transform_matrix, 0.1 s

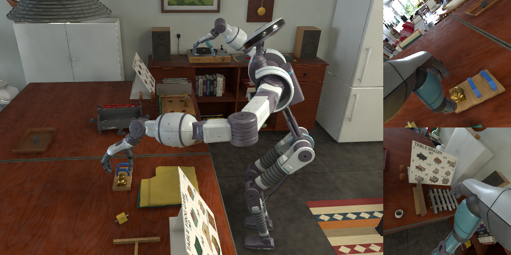R 528 -597 411, 0 1 -100, 91 -40 0, 119, tips 22 -30 142, 30 146 143, 6 147 144. L 756 631 181, 0 -1 -100, -97 -26 0, 71, tips 21 -12 153, 33 -104 155, 9 -104 155. Base. Camera 221 1829 1069, 14 -87 -47, -99 -17 1
right matrix: 0.404 0.915 -0.002 0.528 0.915 -0.404 0.005 -0.597 0.004 -0.004 -1.000 0.411; gripper: 0.119; thumb: 0.022 -0.030 0.142; index: 0.030 0.146 0.143; middle: 0.006 0.147 0.144
left matrix: 0.259 -0.966 0.005 0.756 -0.966 -0.259 -0.010 0.631 0.011 -0.002 -1.000 0.181; gripper: 0.071; thumb: 0.021 -0.012 0.153; index: 0.033 -0.104 0.155; middle: 0.009 -0.104 0.155
base: 0.000 0.000 0.000

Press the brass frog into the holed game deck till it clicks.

right matrix: 0.404 0.915 -0.002 0.528 0.915 -0.404 0.005 -0.598 0.004 -0.004 -1.000 0.411
left matrix: 0.261 -0.965 0.010 0.756 -0.965 -0.261 -0.007 0.635 0.009 -0.007 -1.000 0.169
